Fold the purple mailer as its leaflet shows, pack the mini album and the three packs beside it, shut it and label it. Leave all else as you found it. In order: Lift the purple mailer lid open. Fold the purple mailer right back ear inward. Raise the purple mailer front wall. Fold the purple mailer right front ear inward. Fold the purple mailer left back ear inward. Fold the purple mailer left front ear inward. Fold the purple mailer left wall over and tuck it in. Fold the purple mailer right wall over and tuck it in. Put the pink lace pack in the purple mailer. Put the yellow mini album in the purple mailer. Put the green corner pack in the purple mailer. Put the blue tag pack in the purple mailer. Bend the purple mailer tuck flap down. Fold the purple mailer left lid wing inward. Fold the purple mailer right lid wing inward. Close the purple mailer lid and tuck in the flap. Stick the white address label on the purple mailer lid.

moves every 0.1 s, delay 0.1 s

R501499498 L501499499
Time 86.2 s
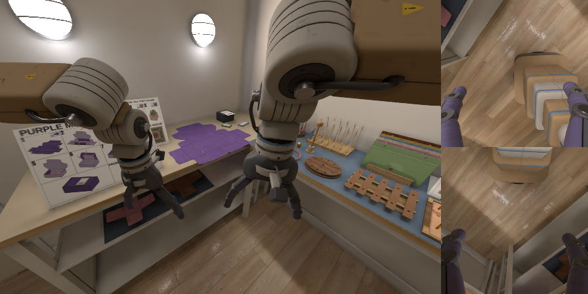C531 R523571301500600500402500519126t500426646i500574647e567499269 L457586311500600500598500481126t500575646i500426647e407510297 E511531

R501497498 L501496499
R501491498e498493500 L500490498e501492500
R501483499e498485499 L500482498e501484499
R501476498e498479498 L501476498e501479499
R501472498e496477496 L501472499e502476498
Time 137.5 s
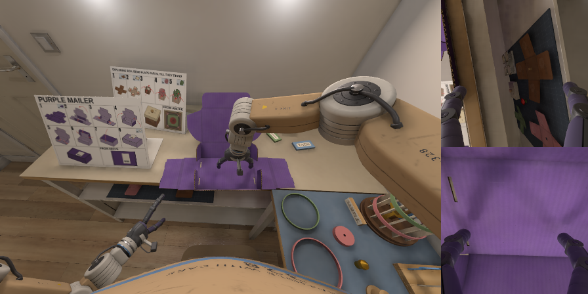C549 R516634336500598518400500499118t500432646i500567647e558541302 L440661302537537585485593466126t500574646i500426647e384592243 E500549

R501516499 L505498521
R501510498 L501486513499501501500
L498474506497503501500
R502509498 L498466504495506502500e472466512
L500463505494509503500e470459513
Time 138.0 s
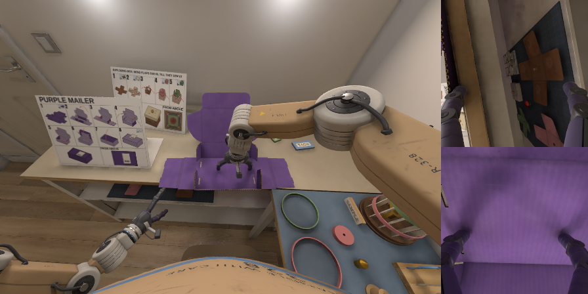C549 R516637337500598519400500499120t500431645i500568646e558543302 L441654310540541582482591463126t500574646i500426647e378585249 E500549

Rt500502501i500500501 L501460506493514504500e469451511
L503460506491517506500i500499499
L505462506490519507500
L506465505490520508500t500499500i500499499
Ri500499502 L506469504490519509500i500498499
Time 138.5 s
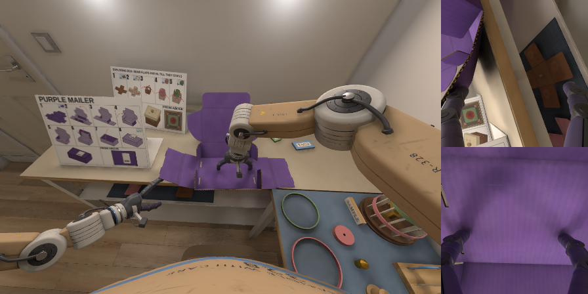C549 R516637337500598518400500499120t500431645i500568646e558542302 L442637312553555564464583458126t500574646i500429647e365560252 E500549

Rt500502502 L507471505490519511500t500498500i500499499
Rt500503502 L508474507491519511500t500495502i500506502
L508477509492517510500t500489504i500515504
Rt500502501 L509480509493515509500t500481504i500528504
Rt500505501i500494502 L510482509494514509500t500481503i500528503
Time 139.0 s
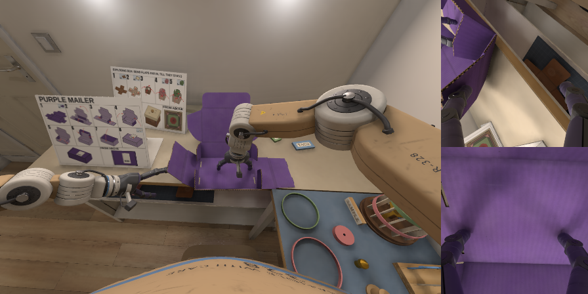C549 R516637337500598518400500499119t500431646i500567647e559542302 L446624316558574535436568463101t500562650i500445651e366548260 E500549

Rt500509502i500488503 L511485508495513508500t500481501i500528499
Rt500510502i500486503 L512485510496513507500t500487499i500517497
L513485511497513507500t500489497i500512495
Rt500509502i500487503 L514486512497513508500t500502496i500482495e521484531
Ri500489502 L516487511498512508500t500517497i500463495e524483532
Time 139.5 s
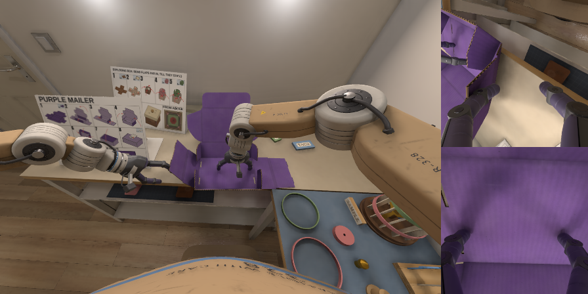C549 R516637337499598518400500499119t500431646i500567647e559542302 L451618320555582519423558474050t500540649i500474648e374542275 E500549

Rt500508502i500490502 L517487512498511507500t500506498i500476496
Rt500507502i500492502 L519488512499511508500t500505499i500476495
Rt500505501i500493502 L523489513501511508500
Rt500504501i500495502 L527490513503509509500
Ri500496501 L530491514504507509500t500500499i500497500
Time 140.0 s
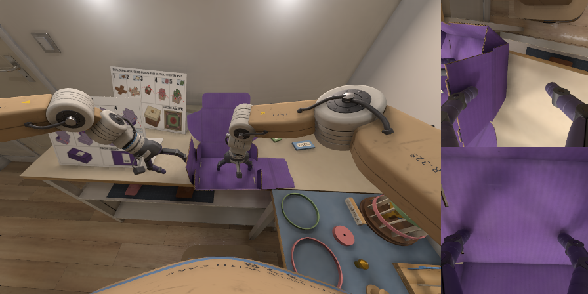C549 R516637337500598518400500499120t500431646i500567646e558542302 L461613326544589508411545492097t500552646i500438643e389535289 E500549

Rt500503501i500497501 L531494512506505510500t500499500i500501501
L531499510507502511500i500504502
Rt500502501i500498501 L529504508509499511500i500505502
L525507505509497510500i500505502
L516505502507498507500i500505502
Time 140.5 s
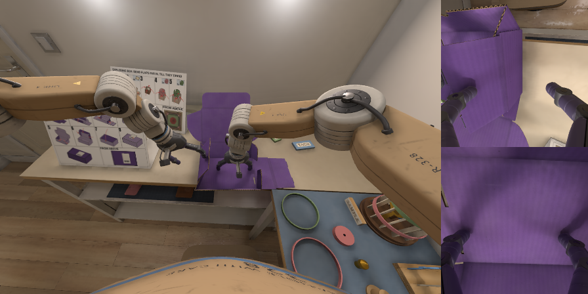C549 R516637337500598518400500500120t500431646i500568646e558542302 L475613332528594518404529499090t500551646i500444645e408532299 E500549

L506502500502499503500t500503500i500505502
L493497499494502499500t500498500i500512501
L483493498488504496500t500493500i500518500
Ri500499501 L475491497487504495500t500500499i500499500e478494492
L469493496488504494500t500503500i500491500
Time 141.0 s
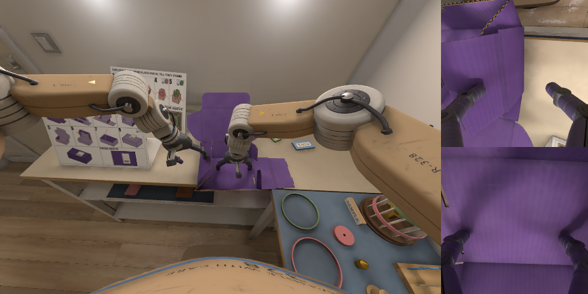C549 R516637337500598518400500500120t500431646i500568646e558542302 L470611331531595508405531499072t500547646i500459646e406530298 E500549

L461497495492502495500i500486500
L453500495497501496500t500499500i500493500
L452495494
R502507498t500505501i500495502 L456485494500500502500i500502500
R503495498t500514503i500482504 L469473495500502506500i500504500
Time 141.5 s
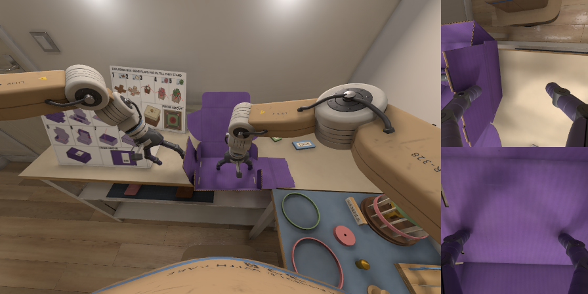C549 R516636337500598518400500500120t500431646i500568646e559542302 L450609329536593501407536499086t500550646i500447647e389529288 E500549

R505481498t500524503i500466504 L485466496500504509500
R506463499t500529501i500456500e505473501 L512466499500508512500e530468513
R507452497500501500500t500523499i500466496 L535472500501510512500e550464521
R513452497498504504500t500485497i500510497 L542478501501510511500e555468520
R511471497498505505500t500488498i500510499 L526488500
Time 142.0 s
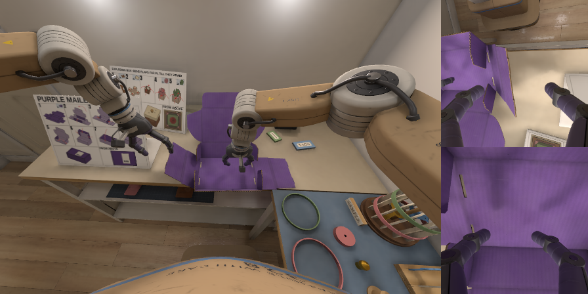C549 R518622336500598518400500500044t500463648i500524647e565530302 L452595328520598499403520511082t500549646i500451647e403514292 E500549

Rt500495498i500502500 L509495499500502502500
Rt500510499i500494499
Rt500513500
Rt500512500i500496500
Rt500512500i500497500
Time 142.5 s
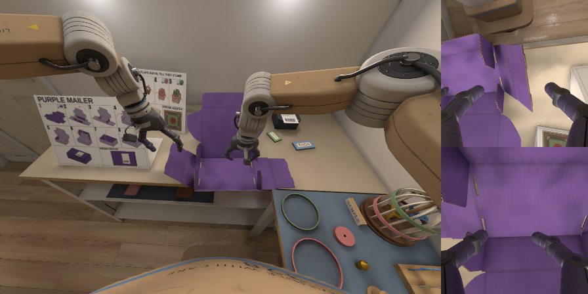C549 R520617335497599517400496504054t500460646i500531647e567529302 L455594328517599498402517514082t500549646i500451647e405513292 E500549

Rt500505499i500492498
R503497498500501501500t500514497i500478493 L503499499t500497500i500504500
R517488497496509510500t500503500i500497500 L517501500502506502500i500505500
R533478496491519520500t500501501i500507502 L534505502505512504500
R541479495489523523500 L544509503507515503500t500501500i500501500
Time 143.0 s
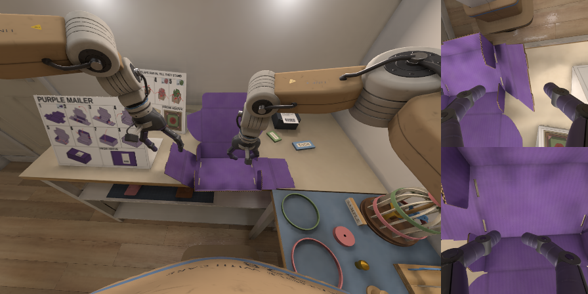C549 R524614335490598514402488513028t500474645i500518644e582528301 L460594328515599499403515520076t500547646i500454647e413513295 E500549

R538486495489523522500t500502500i500503501 L543513503508516502500t500496500i500508499
R529494496488522519500t500504499i500494499 L536516503508516501500t500499500i500501500
R525499497486522516500t500503500i500498500 L535517503508516500500t500495500i500508500
R523503498485522515500t500505499i500493498 L535517503508516500500t500500501i500497500
R522506499484522514500t500500501i500502501 L536516504508516500500t500501500i500497500
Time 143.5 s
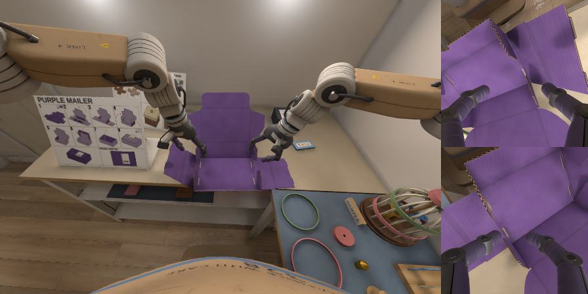C549 R539610333460591504425464555031t500475646i500523646e608536293 L480602331513599508413508548067t500544646i500460647e428517299 E500549

R522508499483522514500 L537518503508517500500e533509502
R521508499483522514500 L535521503508516500500
R520509499483522514500 L525531502506512500500
R518510499483521513500 L514541500503507499500
R515514499483521512500 L505545500502503499500
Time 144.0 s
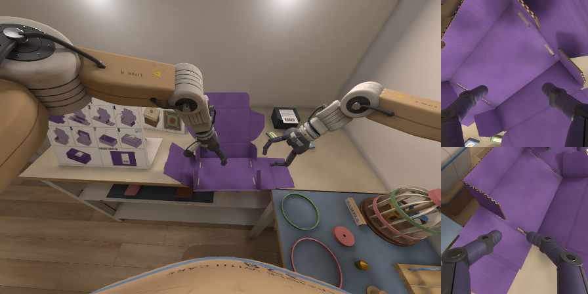C549 R550614333438579498462473589032t500475646i500524647e617546285 L496615333515598515428500569073t500545646i500456647e441526300 E500549

R512518499482521512500 L500544499
R510520499482519511500 L498536499
R507519499484516509500 L498526499
R503512498489511506500 L498521499
R500504498 L498517498
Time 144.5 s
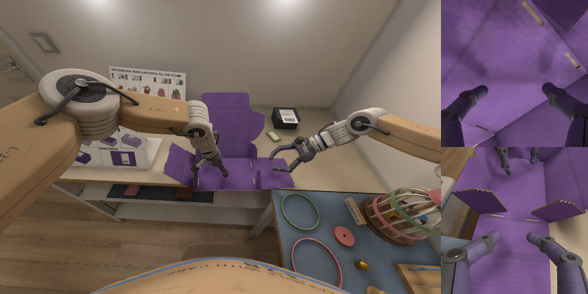C549 R555624334424565499497499600032t500475646i500524647e619556282 L497635334515598516429500570073t500545646i500456647e444538301 E500549

L498511498
R499499499 Lt500499500
hold
Li500499502
L498508498
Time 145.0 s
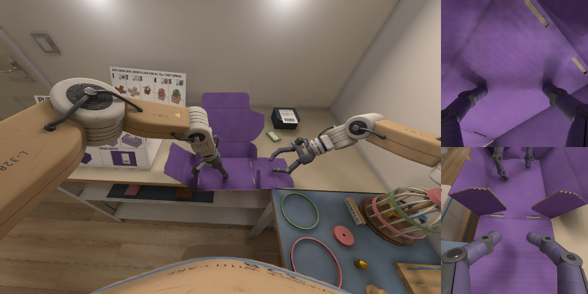C549 R556624334423564499499500600032t500475646i500524647e618556283 L497637334516597516429500570073t500545645i500456645e444539302 E500549

Lt500499501
R498498499
R497498499 Li500499503
Lt500498501
hold
hold
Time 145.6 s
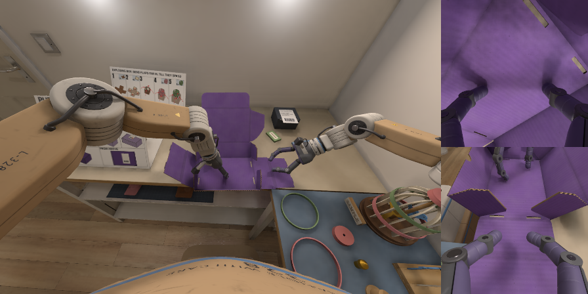C549 R555624334423564499499500600032t500475646i500524647e618556283 L497636335517597516429501570073t500545646i500456646e444539302 E500549

Rt500498500i500503500
Rt500481503i500519503 Li500498502
Rt500454499i500547499
Rt500441488i500561489
Rt500447480i500556481
Rt500467482i500537481
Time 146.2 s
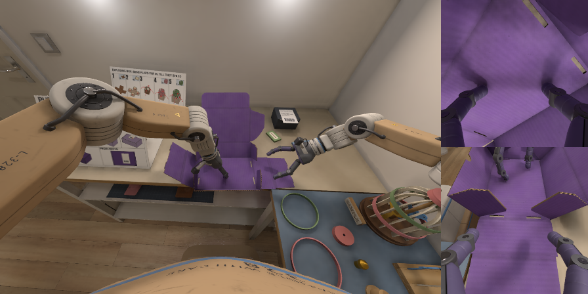C549 R555624334423564499499500600126t500422642i500575645e618556283 L497636335517597516429501570073t500545646i500456646e444539302 E500549

Rt500484489
Rt500494494
hold
Rt500499498
R495502500500500501500t500499499
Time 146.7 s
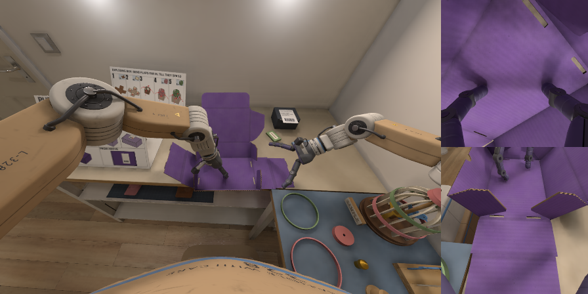C549 R555624334423564499499500600126t500399627i500602629e618556283 L497636335517597516429501570073t500545646i500456646e444539302 E500549

R485513501500500503500e490508505 Lt500498500i500498502
R475523501500500505500
R468528501500500507500
R465529501500500510500
R468522500501501512500 Li500498502
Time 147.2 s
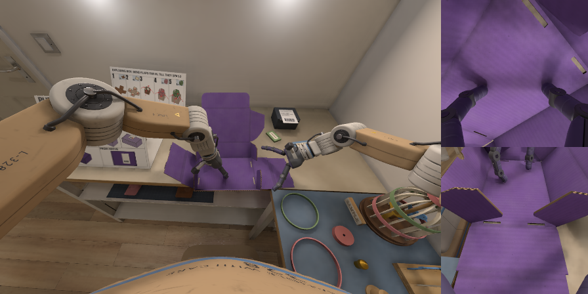C549 R543635335417556498498501600126t500398626i500602629e609566287 L497636335517597516429501570073t500545646i500456647e444539302 E500549

R471514499501501513500
R475506499500501512500 Li500498502
R481500499500501509500t500501501i500499501 Lt500499500
R490494498t500505503i500493505
R496490498t500509506i500485511
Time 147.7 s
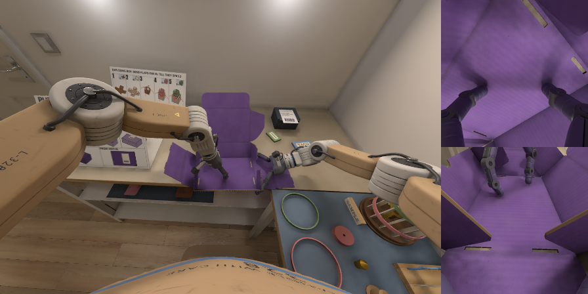C549 R533639335409541499500501600126t500398626i500603628e601574286 L497636334517597516429501570073t500545646i500456647e444539302 E500549

R498489498t500512508i500479514
R498491498 Li500497502
Rt500509506i500483509
R498495498t500508505
R498496498t500514509i500481507
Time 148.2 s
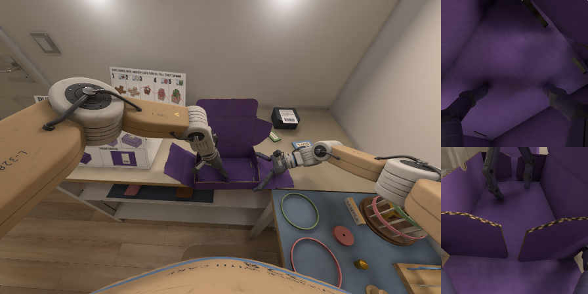C549 R533636335409541500501500600126t500409634i500588638e604573285 L497637334517597515429501570073t500545646i500456647e443539302 E500549

R499496498
hold
R499497498i500484507
hold
R499497498501500500500 Li500497501
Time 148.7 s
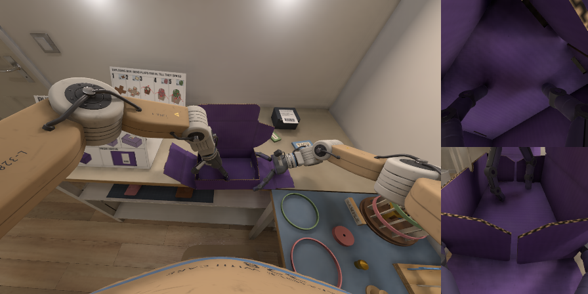C549 R534636334409540499499501600126t500412637i500587638e604573286 L497636334517597515429501571073t500545646i500456647e444539302 E500549

Lt500499501
hold
Lt500499501
hold
L499503498t500509501i500487501
Rt500509505i500482508 L498490498t500524499i500472499
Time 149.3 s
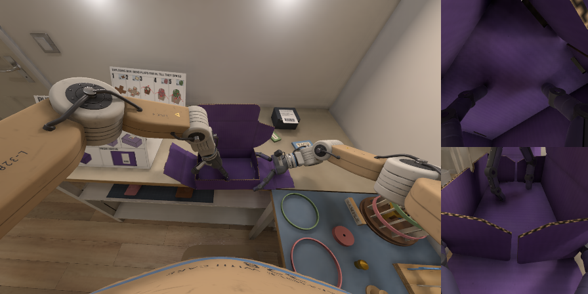C549 R534636334408540499499501600126t500412637i500587638e603573285 L497636334516597516429500570080t500549647i500453647e444539301 E500549

L498472498t500529498i500466497
L498452499t500516498i500480497e495465499
L495445497499497499500t500504500i500499500
L487449495497491497500t500498501i500506502
R497499499 L477460491494485494500i500506501
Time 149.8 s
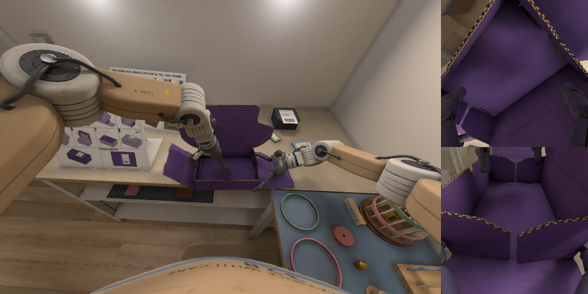C549 R533636334408540499499500600126t500411636i500586638e604573285 L494614333518597516423504564123t500569646i500430646e438525301 E500549

R491498500500502499500 L469472488492479492500t500498500
R486498500500503500500 L464481486491476491500i500502500
R485498499500504500500 L463485484490474490500
R488499499501503500500 L463486484490474489500
R494498499501502500500 L463487484490474490500e448503485
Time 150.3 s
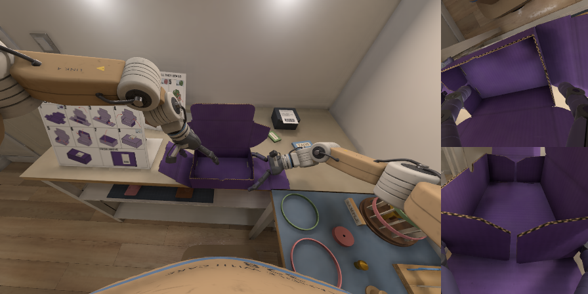C549 R528636334409540503504500600126t500411636i500586638e604575283 L479606326528595511407524529119t500568646i500432646e411523298 E500549

L462488484490474490500e448502480
L463489484491474489500
L462493483492475488500
L459502480494475486500
L457513478499476485500
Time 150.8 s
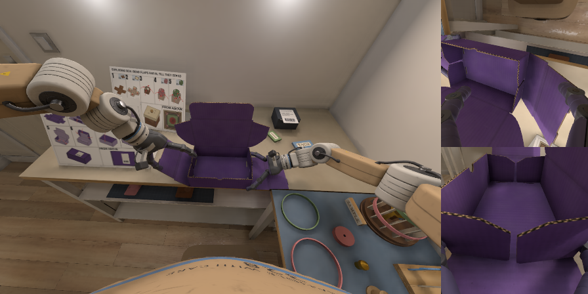C549 R528636334409540504504500600126t500411636i500586638e605575283 L457602317544588516414547477119t500568646i500432646e383527283 E500549

R499499498 L457525476504478483500
L457534475507480481500
L457539475509480481500
L457540477510480482500
L462538481510483484500
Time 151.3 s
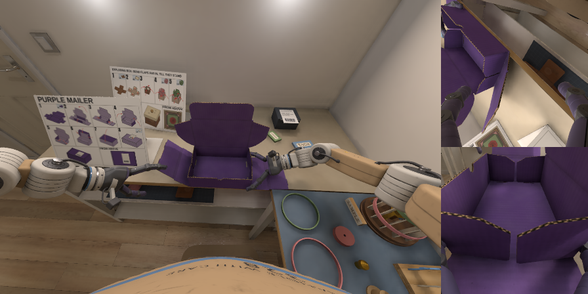C549 R528636334409540504504500600126t500411636i500586638e606575283 L439618307558570542443572460119t500568646i500433647e360544244 E500549

Rt500509504i500482507 L470537488509486488500
R501499500 L486533499506492494500
L498527505
L503514504
hold
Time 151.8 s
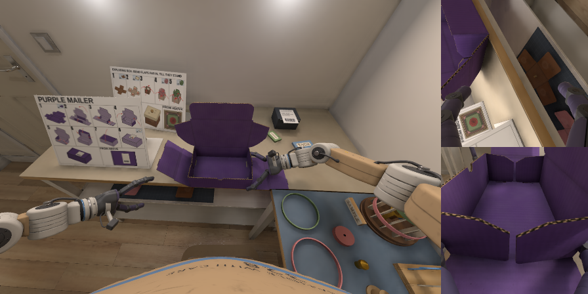C549 R528636335409540504504500600126t500410635i500584639e605575283 L431633306559559555457580460119t500568646i500433647e360550242 E500549

hold
hold
L501499500
hold
R502499499
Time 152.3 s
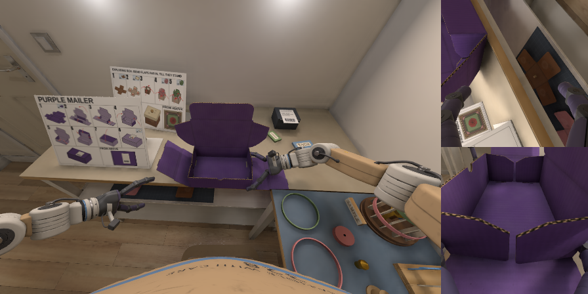C549 R528636335409540504504500600126t500410635i500584639e605575283 L431633306558559555456580460119t500568646i500433647e361550243 E500549

hold
hold
hold
Rt500506504i500491504 L506498510e503501513
R501498500t500501501i500498501 L511496521499500500500
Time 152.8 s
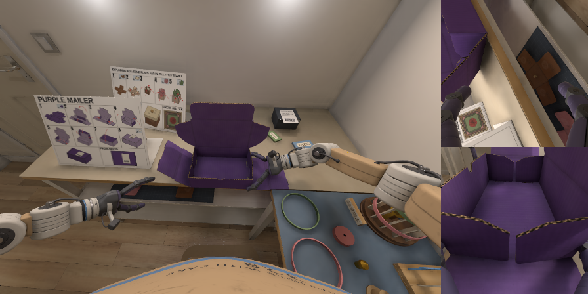C549 R529636335409540504504500600126t500410635i500585638e605575284 L432633310559559555457581460119t500568646i500433647e361550245 E500549

Rt500499499i500501499 L513493527498503502500
R501499500 L514489524497507505500i500502500
L513483518496512508500i500501500
L512479512494517510500i500501500
Ri500498501 L511476509493520512500t500499500
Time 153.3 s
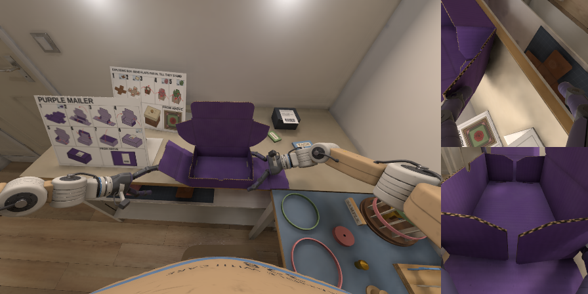C549 R529636335409540504504500600126t500408633i500587636e605575284 L439626319560570539440572464117t500568646i500434647e364548255 E500549

L511476508493520513500t500498500
Rt500502501i500497502 L513478509493519512500t500495501i500507501
L516479511494518512500t500490502i500515503e525478542
Rt500502502i500496503 L517481512496517510500t500485502i500523502e527479541
Rt500502502 L517484511497515509500e527480537
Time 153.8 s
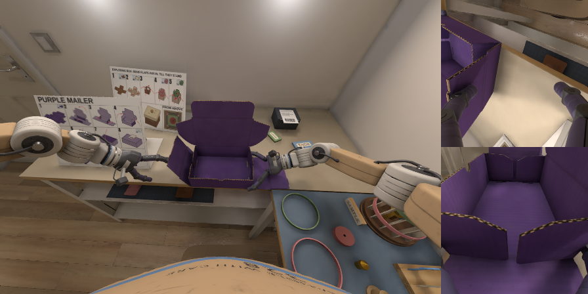C549 R529636335409540504504500600126t500408634i500587637e605575283 L445617324554583514419555481086t500554648i500452649e373537273 E500549

Ri500495503 L517487511498512508500t500489500i500516499
Rt500503502 L518489510500510508500t500492499i500510498
L519491509501509507500t500507498i500483497
Rt500504502i500494503 L521491509502508507500t500507498
L522492509503507506500i500478497
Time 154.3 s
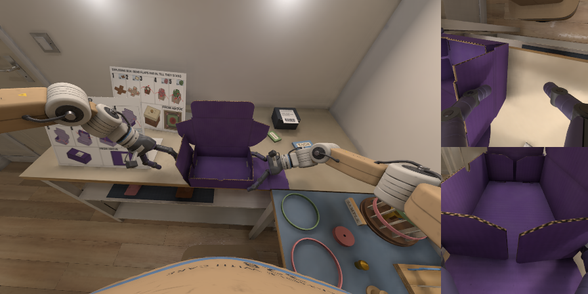C549 R529636335409540504504500600126t500408634i500587637e605575283 L453613329545589506411545495087t500553647i500450647e386530286 E500549

L523493508504505506500t500498499i500489497
Ri500494503 L521495506504504505500i500495498
Ri500493503 L519496505504502504500t500496500i500504500
L517499504504501502500i500508501
L515501502504500501500t500497500i500508502
